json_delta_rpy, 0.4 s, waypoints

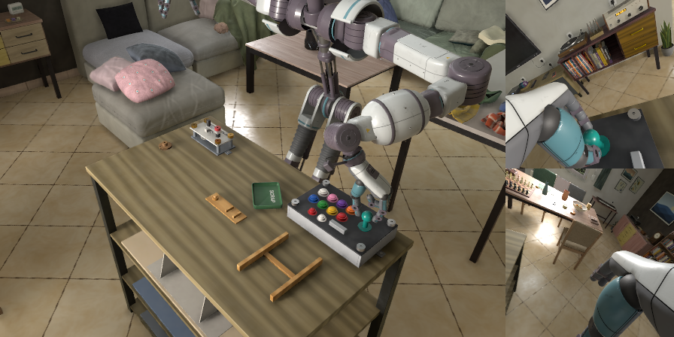R 419 -459 1312, -1 0 -100, 90 -44 -1, 119, tips 21 -14 152, 30 130 154, 6 130 155. L 527 679 1008, 0 0 -100, 35 -94 0, 15, tips 22 -33 154, 23 -84 155, 9 -54 93. Base. Camera 1390 1165 1862, -52 -61 -60, -76 65 0

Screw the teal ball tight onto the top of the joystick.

{"right": {"position": {"x": 0.2, "y": 0.0, "z": 0.2}, "index": {"index_x": 0.0, "index_y": -0.1, "index_z": 0.0}}, "left": {"position": {"x": -0.3, "y": -0.2, "z": 0.1}, "rotation": {"roll": -0.2, "pitch": -0.2, "yaw": -30.4}, "grip": 0.11, "thumb": {"thumb_x": 0.0, "thumb_y": -0.8, "thumb_z": -0.9}, "index": {"index_x": 0.0, "index_y": 4.0, "index_z": -1.0}, "middle": {"middle_x": 0.0, "middle_y": 0.0, "middle_z": -3.1}}}
